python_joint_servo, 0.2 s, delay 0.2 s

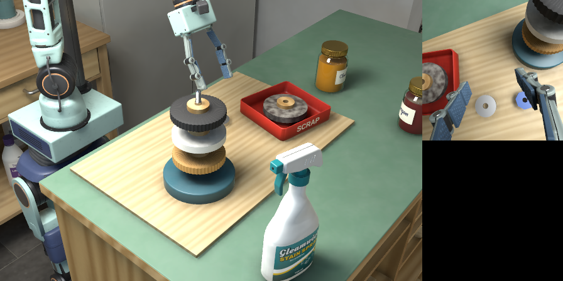R joints -48 -5 -18 104 -22 58 -136, 482 154 188, 50 -6 -86, -11 -99 0, 77. Torso joints 450. Base. Camera 1220 -732 842, -52 62 -59, 76 65 0
arm.servo_j([-0.832, -0.087, -0.311, 1.815, -0.389, 1.005, -2.373])
arm.gripper.move(0.077)
torso.move(0.450)
base.move(0.000, 0.000, 0.000)

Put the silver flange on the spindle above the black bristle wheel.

arm.servo_j([-0.861, -0.069, -0.252, 2.029, -0.430, 0.777, -2.308])
